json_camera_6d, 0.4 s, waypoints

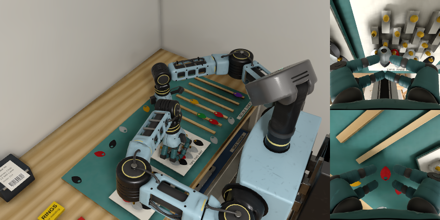R -3 24 1414, 5 72 69, 40 62 -67, 28, tips 19 -22 109, 19 22 109, -19 22 109, -19 -22 109. L 50 172 1240, 19 79 58, 58 -57 58, 16, tips 19 15 109, 19 -17 109, -19 -7 108, -19 7 108. Base. Camera 1023, -2 -72 -69
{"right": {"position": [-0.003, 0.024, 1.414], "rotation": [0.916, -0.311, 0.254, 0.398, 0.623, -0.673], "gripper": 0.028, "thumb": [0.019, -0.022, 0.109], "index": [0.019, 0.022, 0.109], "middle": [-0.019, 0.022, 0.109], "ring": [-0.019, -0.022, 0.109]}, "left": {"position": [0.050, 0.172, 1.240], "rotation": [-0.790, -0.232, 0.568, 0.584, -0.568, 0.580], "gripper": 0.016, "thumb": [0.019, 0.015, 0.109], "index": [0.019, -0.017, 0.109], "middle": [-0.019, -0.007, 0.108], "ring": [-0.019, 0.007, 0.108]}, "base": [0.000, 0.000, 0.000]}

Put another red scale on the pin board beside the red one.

{"right": {"position": [-0.003, 0.042, 1.429], "rotation": [0.916, -0.312, 0.254, 0.398, 0.624, -0.673], "gripper": 0.023, "thumb": [0.019, -0.020, 0.108], "index": [0.019, 0.019, 0.107], "middle": [-0.019, 0.018, 0.107], "ring": [-0.019, -0.018, 0.107]}, "left": {"position": [0.047, 0.173, 1.246], "rotation": [-0.764, -0.255, 0.593, 0.619, -0.550, 0.561], "gripper": 0.001, "thumb": [0.019, 0.013, 0.108], "index": [0.019, -0.013, 0.107], "middle": [-0.019, -0.005, 0.108], "ring": [-0.019, 0.005, 0.107]}, "base": [0.000, 0.000, 0.000]}
